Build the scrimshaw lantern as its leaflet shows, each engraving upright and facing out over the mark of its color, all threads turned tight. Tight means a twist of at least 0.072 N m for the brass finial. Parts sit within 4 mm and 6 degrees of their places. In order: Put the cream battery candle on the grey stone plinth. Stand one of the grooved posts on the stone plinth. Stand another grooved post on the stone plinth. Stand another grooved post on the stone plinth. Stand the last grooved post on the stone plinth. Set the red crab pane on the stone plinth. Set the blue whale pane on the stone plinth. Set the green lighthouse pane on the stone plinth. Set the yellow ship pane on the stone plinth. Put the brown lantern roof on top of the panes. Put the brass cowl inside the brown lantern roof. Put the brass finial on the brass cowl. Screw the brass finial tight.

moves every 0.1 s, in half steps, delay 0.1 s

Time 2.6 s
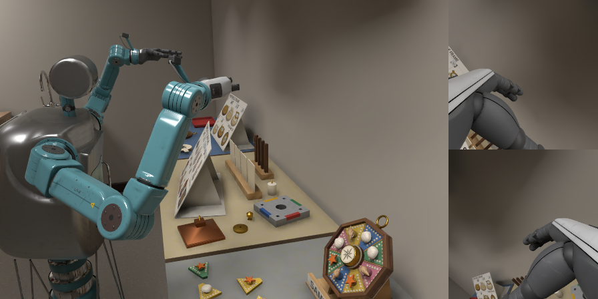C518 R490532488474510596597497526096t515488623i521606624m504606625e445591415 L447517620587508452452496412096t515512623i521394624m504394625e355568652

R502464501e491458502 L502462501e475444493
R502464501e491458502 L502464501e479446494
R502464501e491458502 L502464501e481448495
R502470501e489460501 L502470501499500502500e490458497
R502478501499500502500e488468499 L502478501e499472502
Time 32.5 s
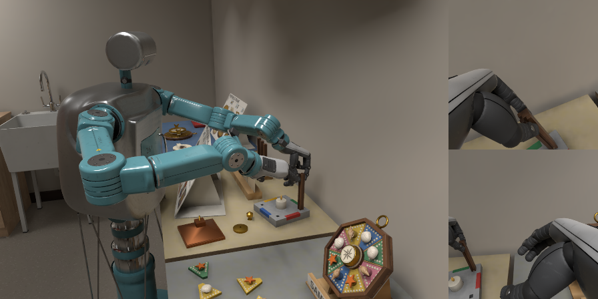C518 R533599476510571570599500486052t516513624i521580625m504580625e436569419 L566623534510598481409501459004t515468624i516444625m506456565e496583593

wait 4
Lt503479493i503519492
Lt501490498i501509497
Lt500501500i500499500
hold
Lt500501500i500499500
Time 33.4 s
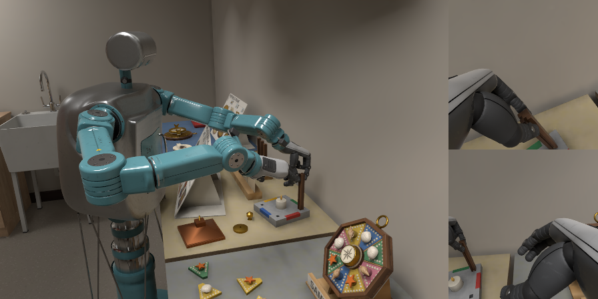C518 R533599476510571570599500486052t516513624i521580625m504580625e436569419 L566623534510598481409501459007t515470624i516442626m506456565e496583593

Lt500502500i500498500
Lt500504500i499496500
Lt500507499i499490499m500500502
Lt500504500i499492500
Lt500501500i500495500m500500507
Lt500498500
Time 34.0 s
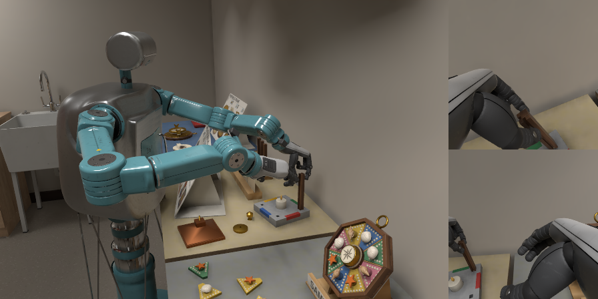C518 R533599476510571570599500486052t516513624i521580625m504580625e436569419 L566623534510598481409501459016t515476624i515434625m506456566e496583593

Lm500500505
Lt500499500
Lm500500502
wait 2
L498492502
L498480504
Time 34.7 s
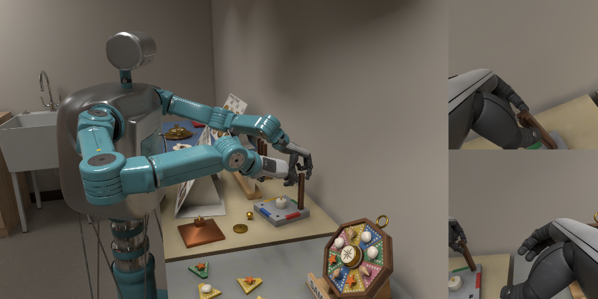C518 R533599476510571570599500486052t516513624i521580625m504580625e436569419 L566623534510598481409501459015t515474624i515432626m507457574e496583593

L496466506
L496458508
L496458508
L496466508
L498480504
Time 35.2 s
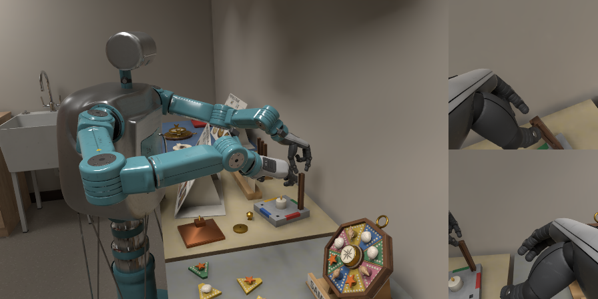C518 R533599476510571570599500486052t516513624i521580625m504580625e436569419 L565614536510598481409501459015t515474624i515432626m507457574e498579596

hold
hold
L500500500
Lt500502501i500497501m500500502
Lt500511502i500487502m499500514
Lt500524502i500474501m498484537
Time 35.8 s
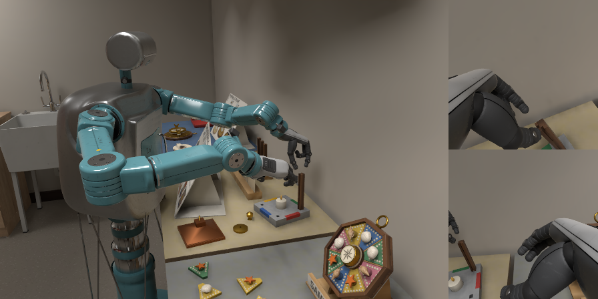C518 R533599476510571570599500486052t516513624i521580625m504580625e436569419 L565612536510598481409501459020t515478625i515427627m506457578e498579596

Lt501528500i503472499m497452547
Lt500527497i505477497m498441534
Li505487497m500454513
Lm501478500
Lt500503499
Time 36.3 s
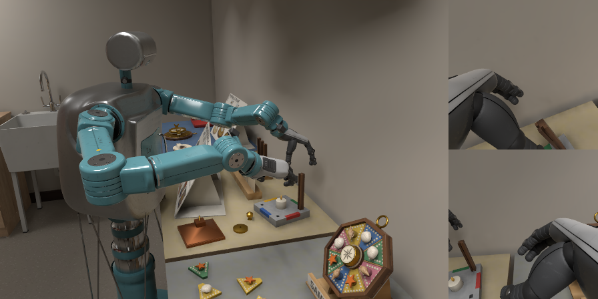C518 R533599476510571570599500486052t516513624i521580625m504580625e436569419 L565612536510598481409501459096t515511623i521395625m504396626e498579596

Lm500497500
hold
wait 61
R503500520500494500500 L504478500t500490502i500504501m500504500
R508500542500484500500 L508452502t500485502i500509501m500510500
R513500565500476500500 L510428501500498498500t500484501i500512501m500511500
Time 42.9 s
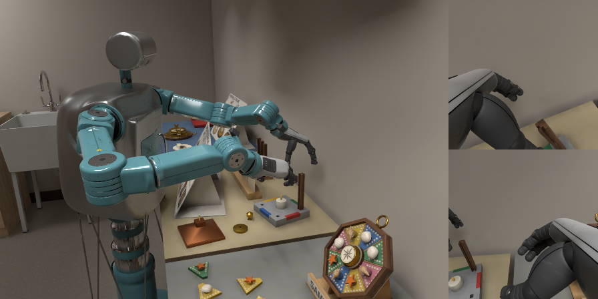C518 R533599478509571570599500488052t516513624i521580625m504580625e437570419 L565610536510598481409501459096t515510623i521396625m504394626e498578596

R514500579500470500500 L510414501t500488500i500509499m500511500
R512498572500472500500 L504396504500500500500t500490500i500509499m500512500e507434490
R509500552500480500500 L501386512500506504500t500488500i500510500m500512500
R503500528500490500500 L500406540499528510500t500485500i500512500m500512500
R501500510 L502442574495548514500t500489500i500512500m500512500
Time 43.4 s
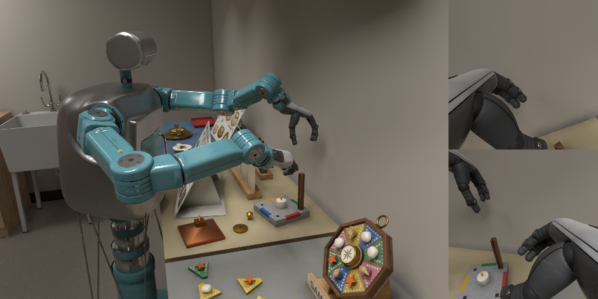C518 R536599496492571570599501511052t516513624i521580625m504580625e451573427 L567583538508598480407500462056t515486625i521415625m504415626e500562597

L507486602493558510500t500498500i500511500m500512500
L506518612494558502500t500498500i501505500m500506500
L500530616498554494500t500501500i501500500m500501500
L492528619499552488500t500493499i500503499m500501499e470544624
L486522621501548480500t500499500i500502500m500502500e458538622
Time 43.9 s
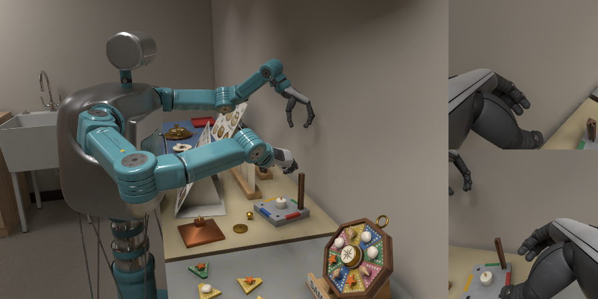C518 R536599496491571570599501512052t516513624i521580625m504580625e451573427 L567582563494597477400496507038t515479625i521426625m504427626e499569621

L480514623505546476500t500495499i500504499m500503499
L472506618511542471500t501490498i500507499m500505499
L464500612516540467500t500501500i500500501m500501500
L455490608522540463500i500498501m500499501
L447482609528542459500
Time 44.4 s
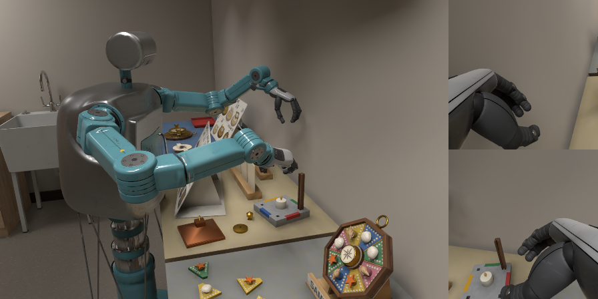C518 R536599496491571570599501512052t516513624i521580625m504580625e451573427 L561585595510598484414517547025t516471623i521432625m504431625e485577651

L435474601536546456500
L426468590546548454500
L425470568552548453500
L430486548556548455500
L449532525552540463500
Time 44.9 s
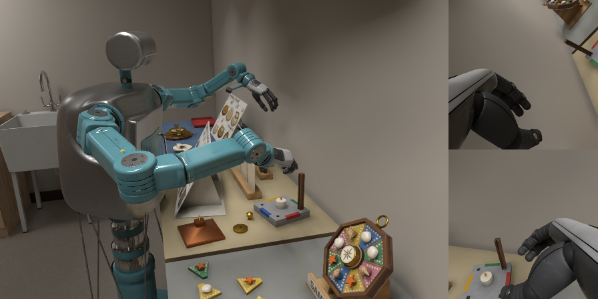C518 R536599496491571570599501512052t516513624i521580625m504580625e451573427 L544577622553585508456519588033t515477624i521429625m504429626e454568678

L470578509545530472500
L488608501527518485500
L494616500510508496500
L488612501502506500500
L480602499498506502500
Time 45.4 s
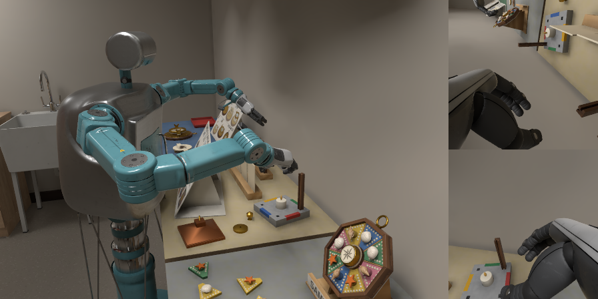C518 R536599496491571570599501512052t516513624i521580625m504580625e451573427 L539596624569570517476500597033t515477624i521429625m504429626e444562681

L478578499498504502500
L480554499498504502500
L488528499
hold
hold
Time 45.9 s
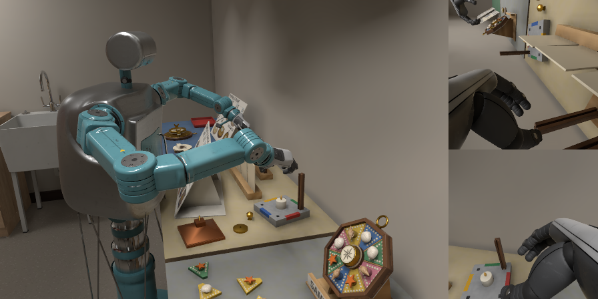C518 R536599496491571570599501512052t516513624i521580625m504580625e451573427 L534615624569571514480501598033t515477624i521429625m504429626e442561682

L500500500
L502502500
L508512502
L518522503502502500500
L526530503502504500500
L530532502
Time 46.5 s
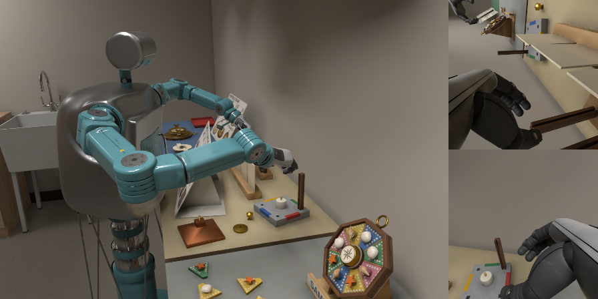C518 R536599496491571570599501512052t516513624i521580625m504580625e451573427 L536617624569571514480500598033t515477624i521429625m504429626e443564681

L528530505500502500500
L522524505
L514514503
hold
hold
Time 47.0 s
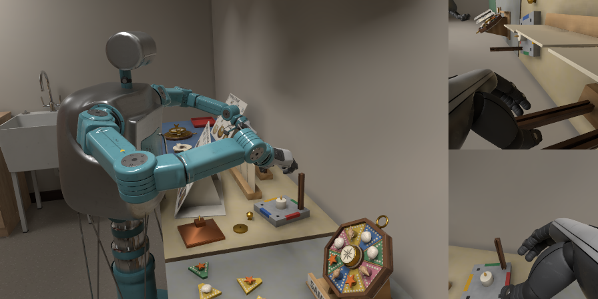C518 R536599496491571570599501512052t516513624i521580625m504580625e451573427 L542624625569571513482500598033t515477624i521429625m504429626e447573679

hold
Lt500495500i500505500m500506500
hold
Li500505500m500506500
Lt500496500i500506500m500506500
Lt500496500i500505500m500506500
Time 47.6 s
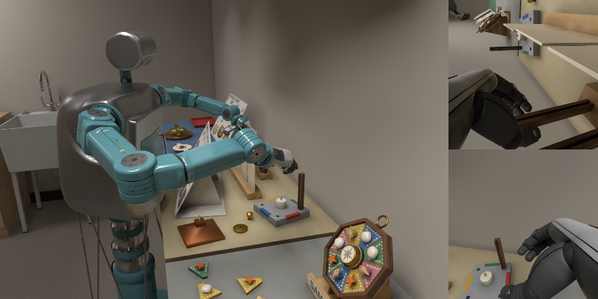C518 R536599496491571570599501512052t516513624i521580625m504580625e451573427 L542624625570571513482500598023t515472624i521434626m504435626e447573679

Li500506500m500506500
Lt500496500i500506500m500506500
Lt500496500i500505500
Lt500493498i500505498m500503498
Lt501483495i499509496m500504497
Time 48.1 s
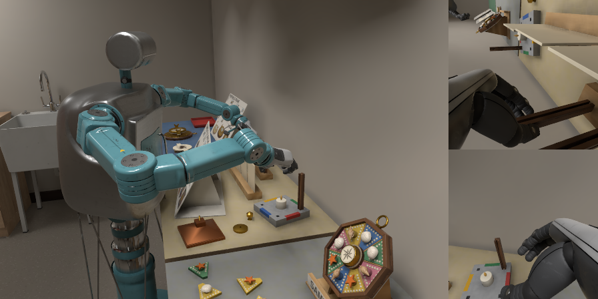C518 R536599496491571570599501512052t516513624i521580625m504580625e451573427 L542624625570571513482500598013t515470625i521441626m504442626e447573679

Lt502476491i499513494m500507496
Lt502478491
Lt502477491i499515494m500509496
Lt502478492
hold
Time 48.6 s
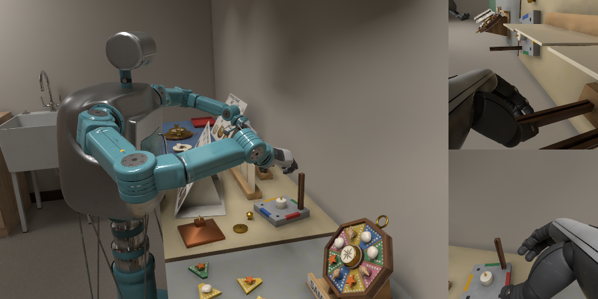C518 R536599496491571570599501512052t516513624i521580625m504580625e451573427 L542624625569571513482500598010t515467624i521442625m504442625e447573679

hold
Lt504478492
Li499513495
hold
Lt502477491
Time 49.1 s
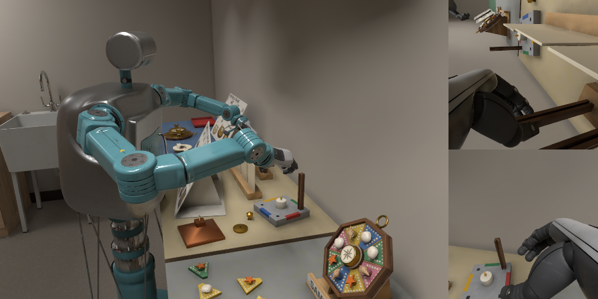C518 R536599496491571570599501512052t516513624i521580625m504580625e451573427 L542624625569571513482500598010t516467624i521442625m503442625e447573679

hold
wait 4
L500486500
L500470498
L498458492
L495450482500502500500
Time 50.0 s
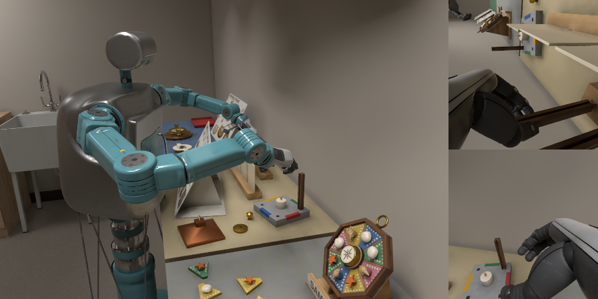C518 R536599496491571570599501512052t516513624i521580625m504580625e451573427 L542620624569571513482500598010t516467624i521442625m503442625e447571680

L492440458500504500500
L487432435500508500500e524506491
L484428417500510500500e535516486
L482426411500508500500
L481426409500508500500
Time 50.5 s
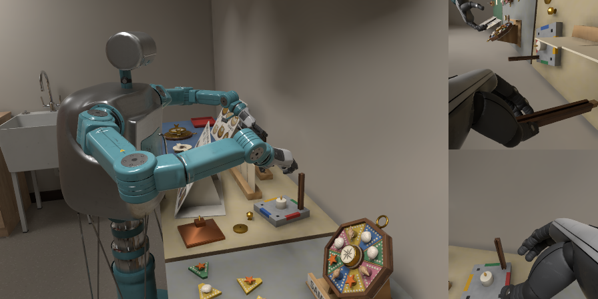C518 R536599496491571570599501512052t516513624i521580625m504580625e451573427 L539603609570571509488500599010t516467624i521442625m503442625e454574677

L480424411498508500500
L478420415
L476416419
L474410425
L470406429500496500500
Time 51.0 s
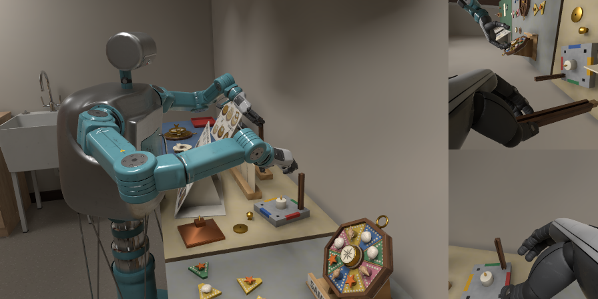C518 R536599496491571570599501512052t516513624i521580625m504580625e451573427 L533584588570571506492500600010t516467624i521442625m503442625e470578667

L469402437500492500500
L469400441500488498500
L471408433500482500500
L474422419500474500500
L487460401500466500500
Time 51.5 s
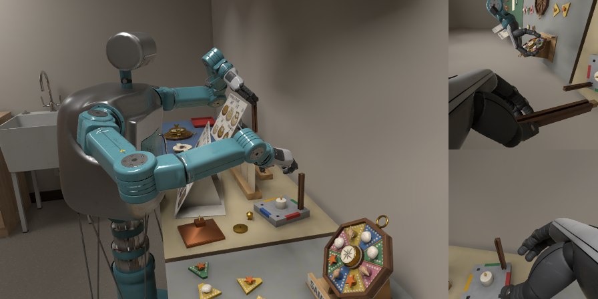C518 R536599496491571570599501512052t516513624i521580625m504580625e451573427 L525558571570571512483500599010t516467624i521441625m503442625e491564646

L500500388500462500500e536432378
L513540393500462500500e521450395
L523568409500464498500e511474409
L537590434498474498500e509514437
L546600460498484498500e506538466
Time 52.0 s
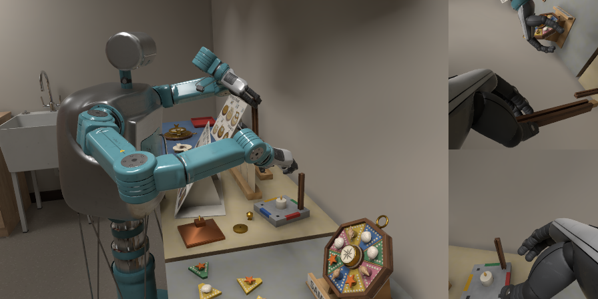C518 R536599496491571570599501512052t516513624i521580625m504580625e451573427 L525560545561571535451499587010t516467624i521441625m503442625e500549615

L546600490498492500500
L540586508
L531562512
L520538509500504500500
L508520504
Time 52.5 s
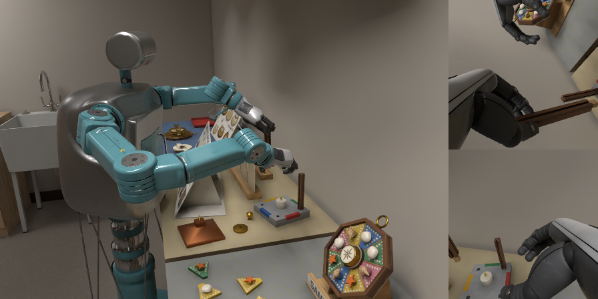C518 R536599496491571570599501512052t516513624i521580625m504580625e451573427 L536583541559571539444501583010t516467624i521441625m503442625e501561614

L502508502
hold
hold
L506512508
L517528515500502502500
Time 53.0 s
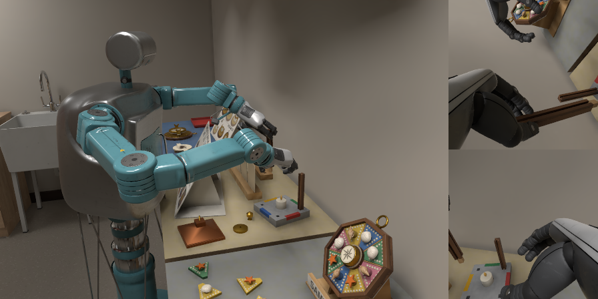C518 R536599496491571570599501512052t516513624i521580625m504580625e451573427 L538586542559570539445500583010t516467624i521441625m503442625e500562615

L525546523500506502500
L531560528500508500500
L540578538500510500500
L546590544500510500500
L544590542500510500500e482538549
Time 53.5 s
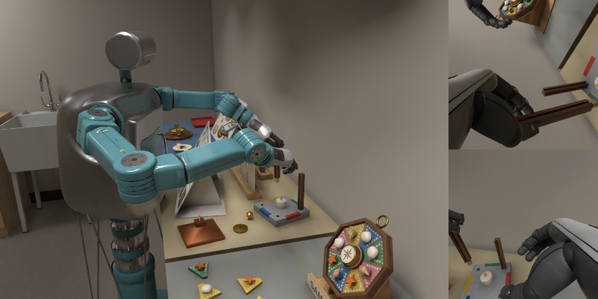C518 R536599496491571570599501512052t516513624i521580625m504580625e451573427 L546601549561571535450500587010t516467624i521441625m503442625e499570624

L536578534500508500500e484530539
L521558523500506500500e487524525
L511542511
L504522506
hold
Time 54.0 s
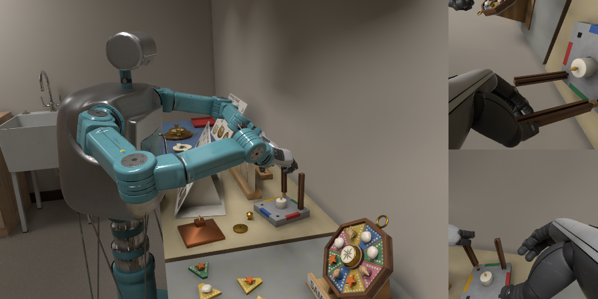C518 R536598496491571570599501512052t516513624i521580625m504580625e451573427 L553618556563571532455499589010t516467624i521441625m503442625e495578632

hold
hold
L500502498500506500500
L502504498500510502500
L502504500502512504500
L500502500502510502500
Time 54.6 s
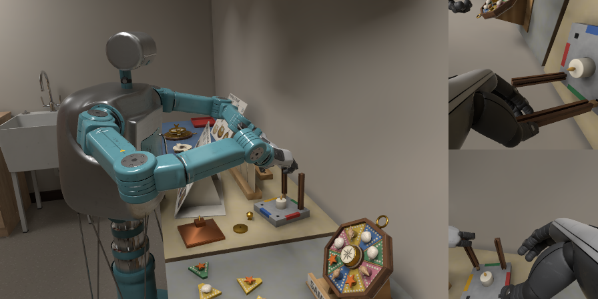C518 R536599496491571570599501512052t516513624i521580625m504580625e451573427 L553618555564571530458499591010t516467624i521441625m503442625e494578633

L500502500502506502500
hold
hold
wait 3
L502502500
L502508500
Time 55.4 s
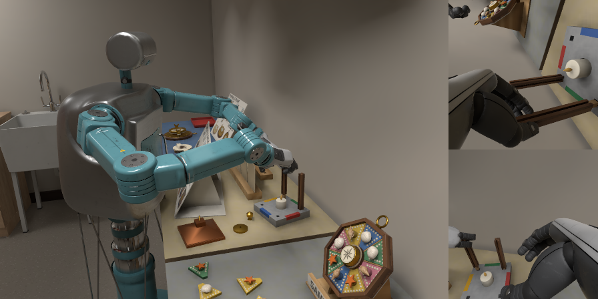C518 R536599496491571570599501512052t516513624i521580625m504580625e451573427 L553619555564572528463497593010t516467624i521441625m503442625e494577634

L500512500
L500512500
L500510500
L500510500
L500512500
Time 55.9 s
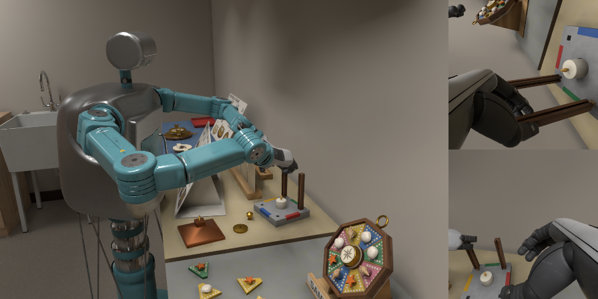C518 R536599496491571570599501512052t516513624i521580625m504580625e451573427 L553621555564572528463497593010t516467624i521441625m503442625e494579634

L500512500
L500510500
L500510500
L500508500
L500500500
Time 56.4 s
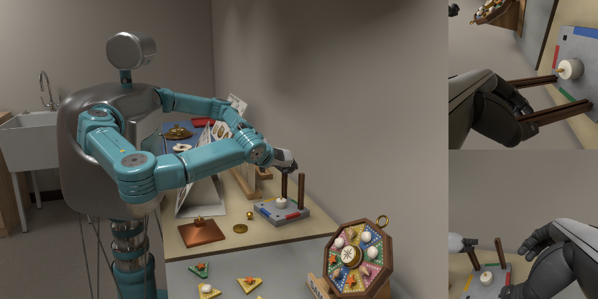C518 R536598496491571570599501512052t516513624i521580625m504580625e451573427 L553624555564572528463497593010t516467624i521441625m503442625e494580633

hold
hold
hold
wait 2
Lt503482494i499511496m501507497
Lt501493498i500504499m500503499
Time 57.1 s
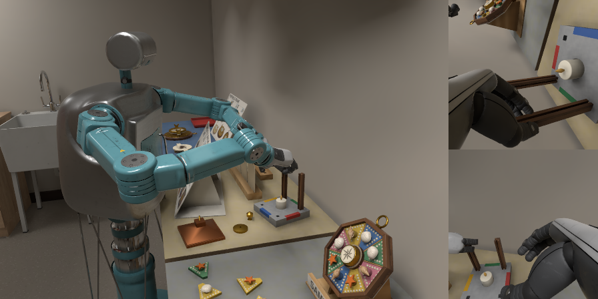C518 R536599496491571570599501512052t516513624i521580625m504580625e451573427 L553624555564572528463497593010t516467624i521441625m503442625e494580633

Lt500501500i500499500m500499500
Lt500501500i500499500m500499500
Lt500501500i500498500m500498500
Lt500502500i500498500m500498500
Lt500505500i500494500m500494500
Lt500506500i500494500m500492500
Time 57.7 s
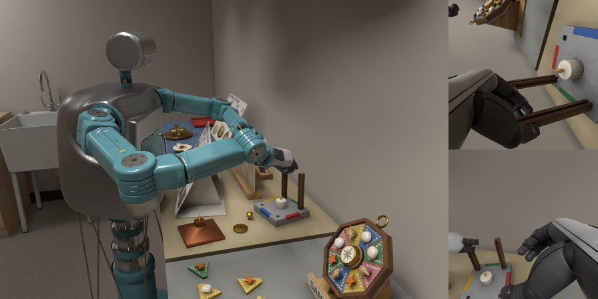C518 R536599496491571570599501512052t516513624i521580625m504580625e451573427 L553624555564572528463497593018t516471624i521437626m503438626e494580633

Lt500503500
Lm501497500
L498500500
hold
L500500500
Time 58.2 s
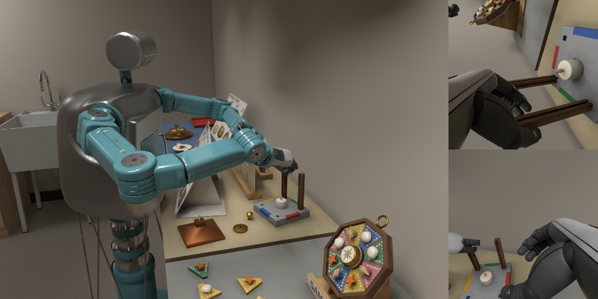C518 R536599496491571570599501512052t516513624i521580625m504580625e451573427 L553624555564572528463497593027t516474624i521433626m504432626e494580634

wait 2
L492492496
L484482493
L476472491
L471468487
L475470489
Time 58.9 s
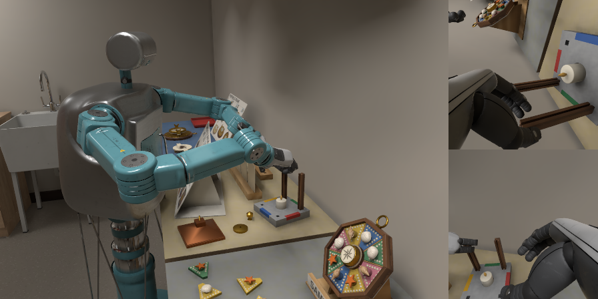C518 R536599496491571570599501512052t516513624i521580625m504580625e451573427 L549619554564572528463497593027t516474624i521433626m504432626e494579633

L482478491500500500500
L490488497
hold
hold
hold
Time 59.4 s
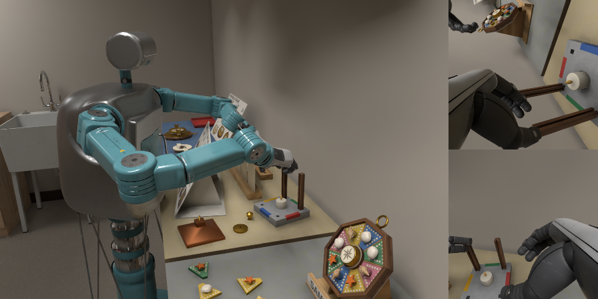C518 R536599496491571570599501512052t516513624i521580625m504580625e451573427 L546616552564572528463497593027t516474624i521433626m504432626e495577633

Lt499501500i500498500m500501499
Lt499509502i499488502m500508494
Lt499522502i497475501m501519478
Lt500530500i495471499m501520463
Lt501526498i496475496m501512461
Lt501518497m501504473
Lm501502488
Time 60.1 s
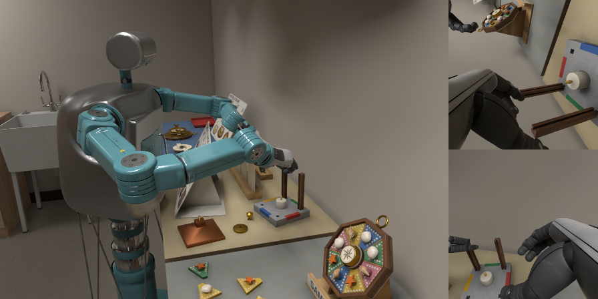C518 R536599496491571570599501512052t516513624i521580625m504580625e451573427 L546616553564572528463497593064t515506625i516399625m506455583e495577633

Lm500502495
hold
hold
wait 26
L500498502i500501501
L495496518496494506500t499495501i499512502
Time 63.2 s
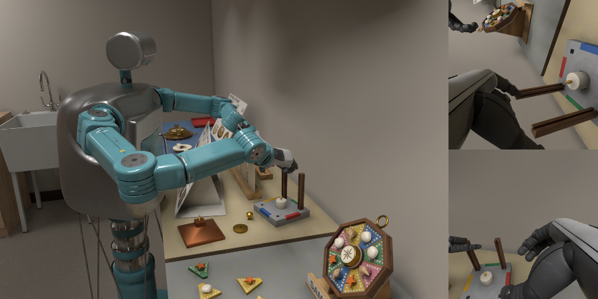C518 R536599496491571570599501512052t516513624i521580625m504580625e451573427 L546616553564572528463497593071t515512623i516395624m506457575e495577633

L488490541493486514500t499489501i499518502
L480486571489478523500t500488501
L475480591483470529500t500488500i500510500
L473478605478466533500t500489500i500510500e458474582
L474478611476462533500t500489500i500510500
